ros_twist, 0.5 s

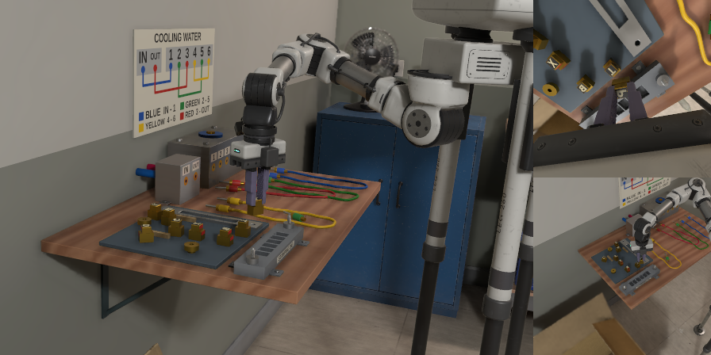R 629 46 94, 0 0 -100, -85 -52 0, 17. Base. Camera 847 1292 470, -18 -95 -25, -98 17 6

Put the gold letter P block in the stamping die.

twist: {linear: {x: -0.086, y: 0.036, z: 0.000}, angular: {x: -0.02, y: 0.01, z: -1.68}}
gripper: {position: 0.012}
cmd_vel: {linear: {x: 0.000, y: 0.000}, angular: {z: 0.000}}
